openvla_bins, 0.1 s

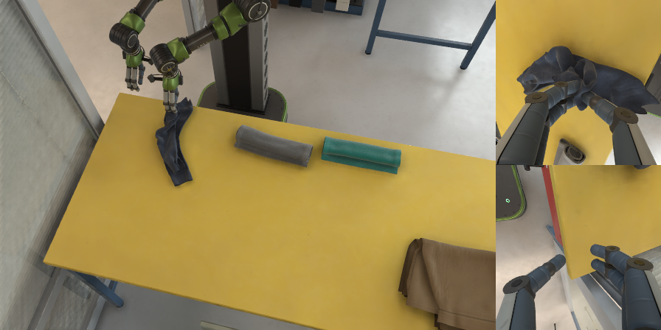R -428 -313 1839, -6 78 62, -23 59 -77, 34, tips 0 -26 145, 12 25 146, -12 25 147. L -279 -212 1761, -5 82 58, 18 -56 81, 0, tips 0 10 145, 12 -5 147, -12 -5 147. Base. Camera 2328, -3 -47 -88

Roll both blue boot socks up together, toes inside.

128 128 128 128 128 128 69 128 128 128 128 128 128 128 128 128 129 127 131 132 128 128 0 128 128 128 128 128 128 128 128 128 128 128 128
